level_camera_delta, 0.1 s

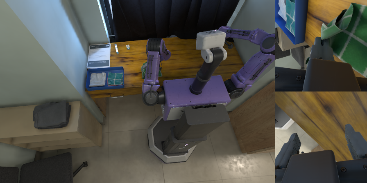R 525 967 841, -8 100 3, 43 0 90, 90. L 12 1090 815, -76 65 -7, 65 76 5, 3. Base. Camera 1179, -4 88 47, 100 4 0

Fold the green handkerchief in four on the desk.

R500500500 L502500500500500501497 B500500500
